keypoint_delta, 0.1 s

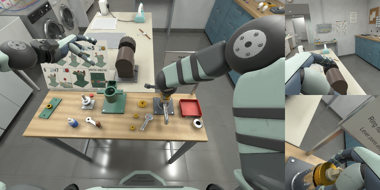R 125 524 398, -2 100 0, 46 1 89, 46, tips 13 10 104, 20 68 105, 5 69 105, -8 34 55. L -181 271 398, 73 64 24, 10 24 -97, 81, tips 13 11 103, 20 -89 104, 5 -89 105, -8 -34 55. Base. Head 0 53. Camera 644, 0 80 60, 100 0 0

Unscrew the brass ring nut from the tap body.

R500501501493499528509499473t500499500i500495500m500495500r500500500 L500500500500500501501500501t500500500i500500500m500500500r500500500 B500500500
